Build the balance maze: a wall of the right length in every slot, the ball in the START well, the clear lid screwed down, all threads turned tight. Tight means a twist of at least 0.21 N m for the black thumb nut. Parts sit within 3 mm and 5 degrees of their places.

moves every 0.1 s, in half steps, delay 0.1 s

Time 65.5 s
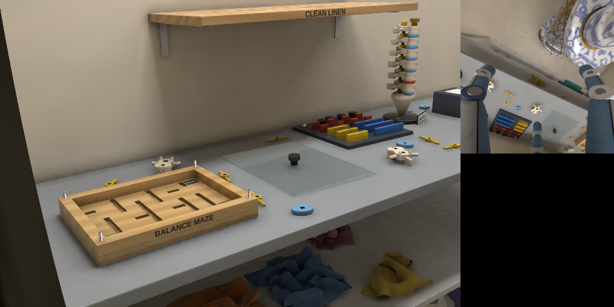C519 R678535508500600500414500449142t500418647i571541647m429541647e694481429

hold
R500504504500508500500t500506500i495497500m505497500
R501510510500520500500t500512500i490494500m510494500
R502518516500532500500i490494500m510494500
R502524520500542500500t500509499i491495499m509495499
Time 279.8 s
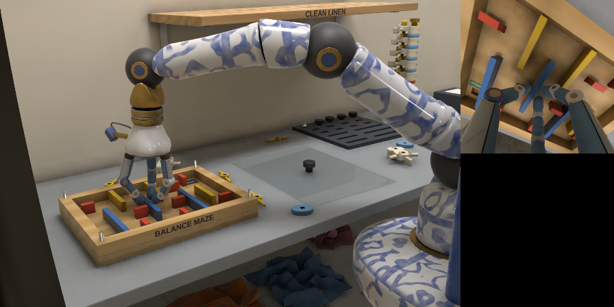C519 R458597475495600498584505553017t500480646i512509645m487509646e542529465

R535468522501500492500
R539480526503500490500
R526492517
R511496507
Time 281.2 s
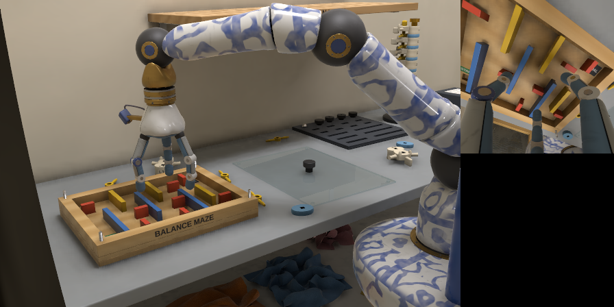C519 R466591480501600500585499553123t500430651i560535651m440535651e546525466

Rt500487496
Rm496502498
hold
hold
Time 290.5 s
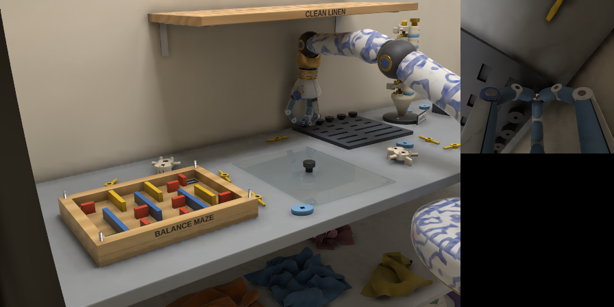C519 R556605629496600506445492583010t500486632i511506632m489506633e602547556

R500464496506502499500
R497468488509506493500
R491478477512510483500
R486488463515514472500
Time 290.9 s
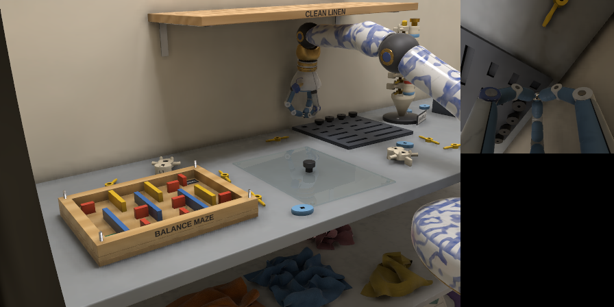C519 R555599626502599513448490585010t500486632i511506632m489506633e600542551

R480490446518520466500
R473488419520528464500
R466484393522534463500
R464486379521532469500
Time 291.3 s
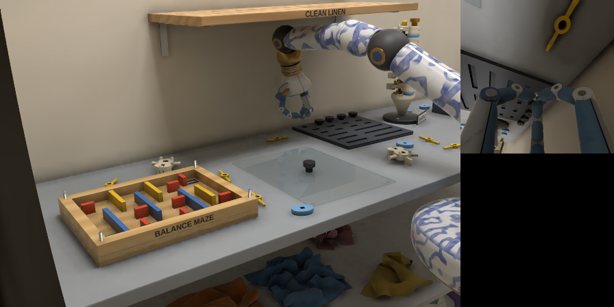C519 R550596610530592524463488592010t500486632i511506632m489506633e588539536

R466492373515526476500
R473496368512516485500
R477500366511508493500
R485500365506500501500
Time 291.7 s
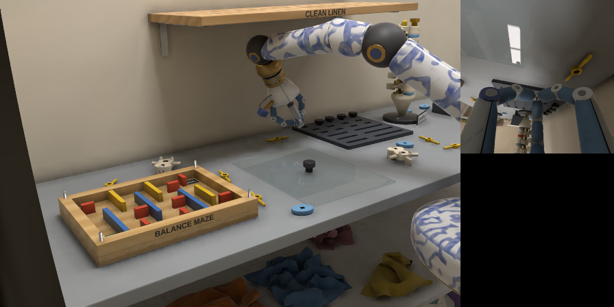C519 R544595578543585530473480594010t500486632i511506632m489506633e583532516

R489500366497490506500
R491498366487482512500
R493496366478476517500
R493492368472470519500t500507495i492496495m510495493
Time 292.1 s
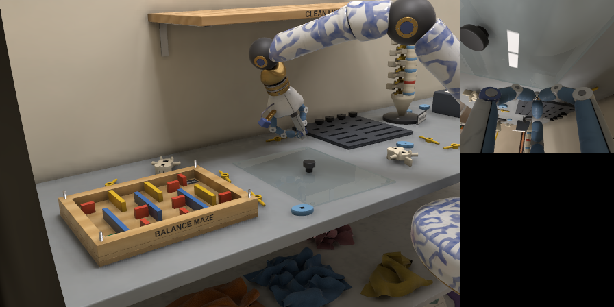C519 R542595553532591528462485591010t500486632i511506632m489506633e593517501

R493490370468466520500
R493490370468464520500
R494490372468464520500
R493490382472466517500
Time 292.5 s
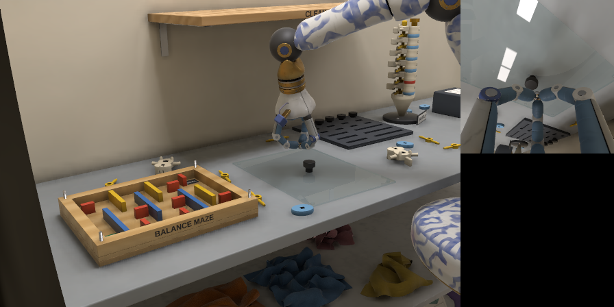C519 R539593524512598513440496580010t500487632i511506633m490507633e607508496

R494490396477468515500
R494492412481472512500
R496492428485478510500
R497496456491488507500
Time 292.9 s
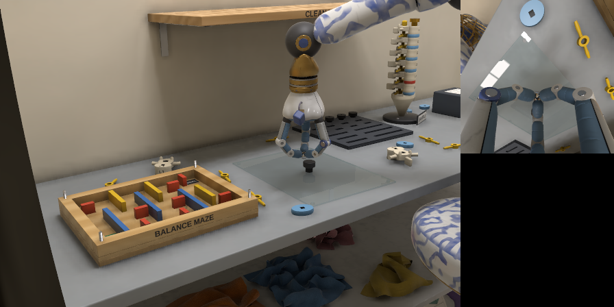C519 R538592504501600502425500566010t500487632i511506633m490507633e614504494

R498498484
R500500498498498500500
R500500500
hold
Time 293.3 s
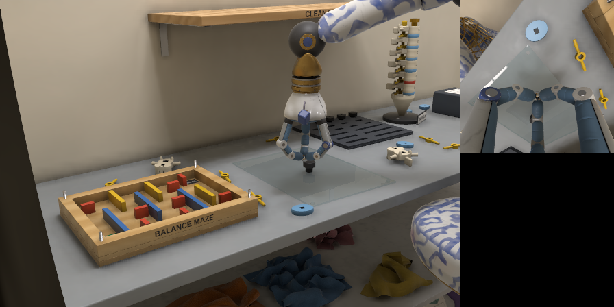C519 R538592502500600500424500565010t500487632i511506633m490507633e615504494

B500502500
B500506500
B500511500
B500516500
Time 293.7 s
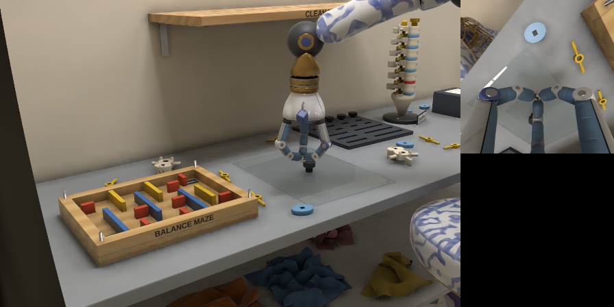C519 R536592501500600500424500565010t500487632i511507633m490507633e613504492

Ri491497495 B500522500
B500526500
B500530500
B500535500
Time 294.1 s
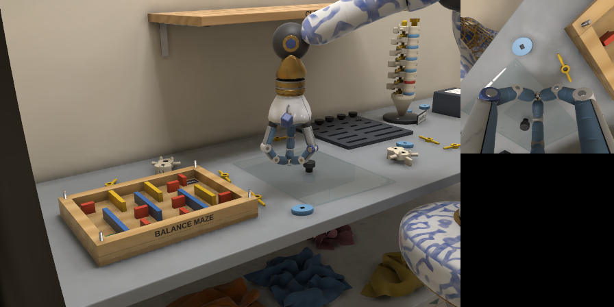C519 R526592495500600500424500565010t500487632i511507633m490507633e603504486

B500539500
B500541500
B500544500
B500546500
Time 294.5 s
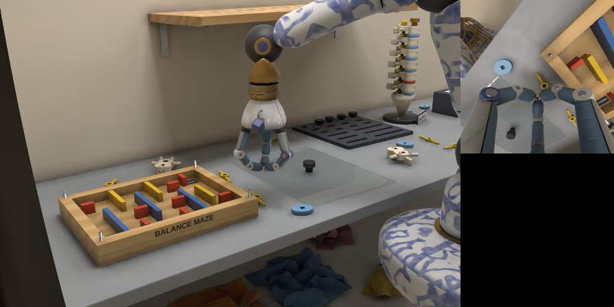C519 R511592485500600500424500565010t500487632i511507633m490507633e588504477

B500548500
B500549500
B500550500
B500550500
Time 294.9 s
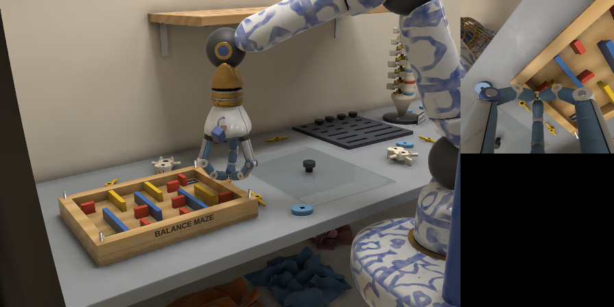C519 R493592473500600500424500565010t500487632i511507633m490507633e570504465

B500550499
B499548499
B499547500
B500545500
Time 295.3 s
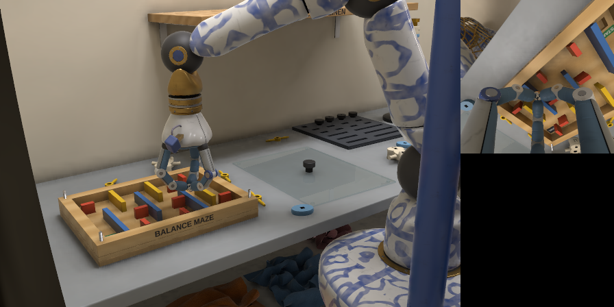C519 R475592462500600500424500565010t500487632i511507633m490507633e552504453

B500542500
B500538500
B500535500
B500531500
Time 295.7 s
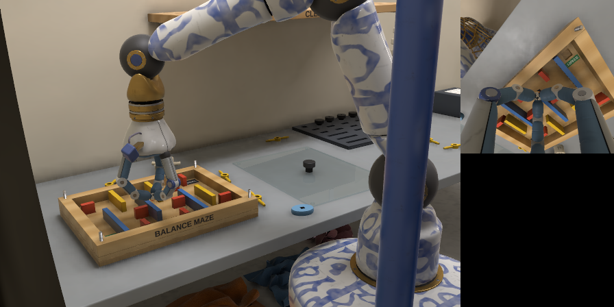C519 R460592453500600500424500565010t500487632i511507633m490507633e537504444

B500527500
B500522500
B500517500
B500512500
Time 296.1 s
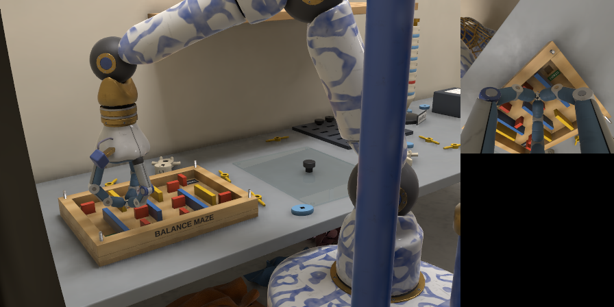C519 R451592447500600500424500565010t500487632i511507633m490507633e529504439

B500507500
hold
hold
R491508495
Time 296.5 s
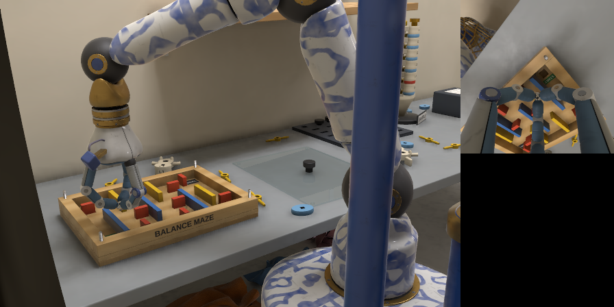C519 R450592446500600500424500565010t500487632i511507633m490507633e527504438

R481518488
R478520484
R482516486500502500500
R489510493
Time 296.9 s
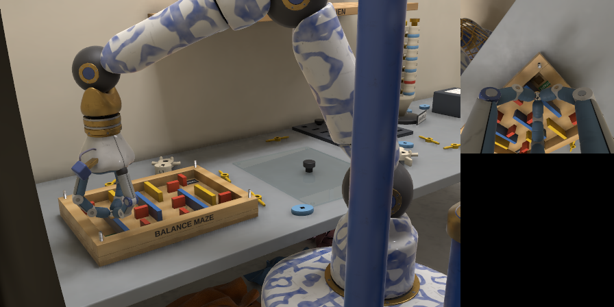C519 R446596443500600500424500565010t500487632i511507633m490507633e523506437

R496504498
hold
hold
R500508500
R500516500t500506496i490497494m510494492
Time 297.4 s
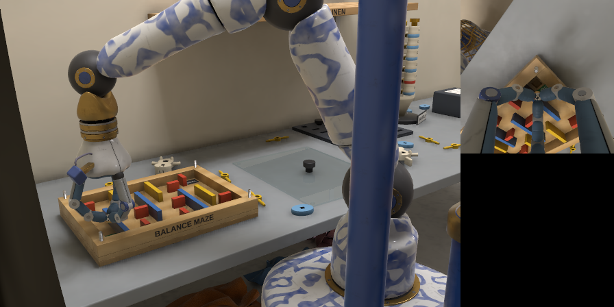C519 R445596443500600500424500565010t500487632i511507633m490507633e522507437

R500518500
R500516500t500504497i493498495m507495494
R500510500t500502499i497499499m503498498
R500506500t500499500i501500500m500501500
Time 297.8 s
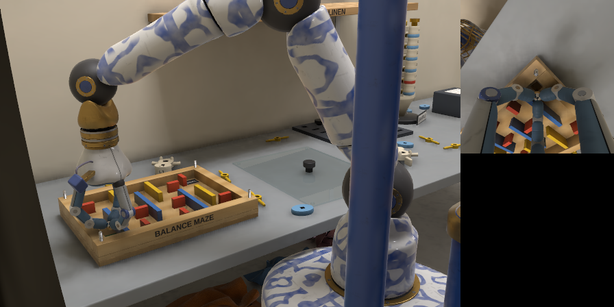C519 R445600443500600500424500565010t500487632i511507633m489507633e521507437

R500502500t500498500i502501500m499501500
Rt500497500i502501500m498501500
Rt500495500i505503500m494503500
Rm495502500
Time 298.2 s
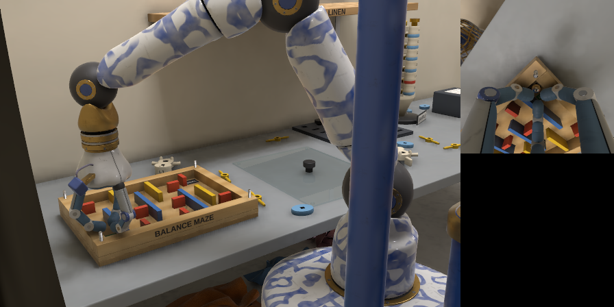C519 R445601443500600500424500565015t500484632i513508633m488508633e521507437

Rt500497501
hold
hold
R504478504t500498500i502501500m498501500
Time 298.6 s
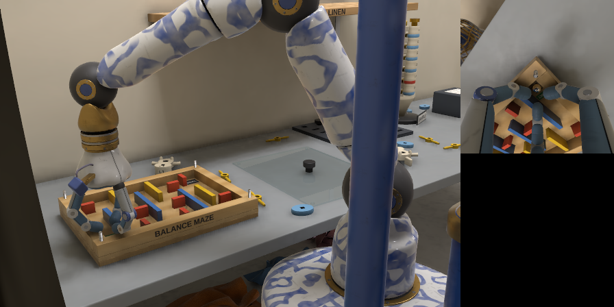C519 R445601443500600500424500565022t500481633i516510633m484510633e521507437

R511456511t500493500i507503500m493503500
R536458530500502500500t500489500i510505500m490505500
R558472552500506500500
R579482572500508500500
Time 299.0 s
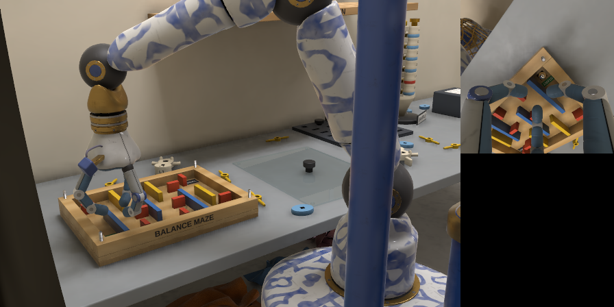C519 R453593450499600500426500567040t500471633i524514633m476514633e529503439

R590492580500508500500
R594498584500510498500
R594500584500510498500
R594504586500510498500
